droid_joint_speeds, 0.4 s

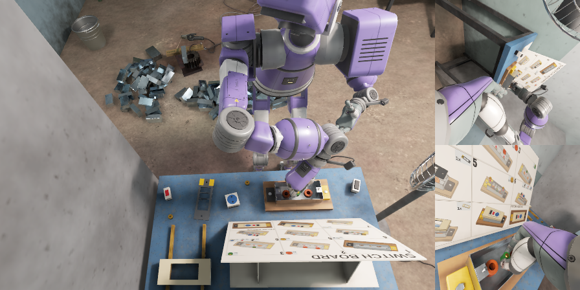R joints 124 9 -110 109 69 -105 157, 455 -16 889, 7 1 -100, 56 -83 3, 3, tips 15 35 124, 16 61 125, 7 45 63, -10 42 56. L joints -37 15 17 131 -38 57 -143, 214 158 952, 34 -63 70, -69 34 64, 96, tips 15 12 123, 21 -106 124, 4 -106 125, -13 -107 122. Torso joints 398. Base. Camera 758 -184 1732, -51 -10 -86, -1 99 -12

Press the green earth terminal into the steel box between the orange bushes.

[-0.01, 0.00, -0.01, 0.00, -0.01, 0.01, 0.01, 0.99, 0.005, 0.026, -0.015, 0.007, -0.027, -0.016, 0.000, 0.000, 0.000, 0.000, 0.000, 0.000, 0.00, 0.00, 0.00, 0.00, 0.00, 0.00, 0.00, 0.00, 0.000, 0.000, 0.000, 0.000, 0.000, 0.000, 0.000, 0.000, 0.000, 0.000, 0.000, 0.000, 0.000, 0.000, 0.000, 0.000]
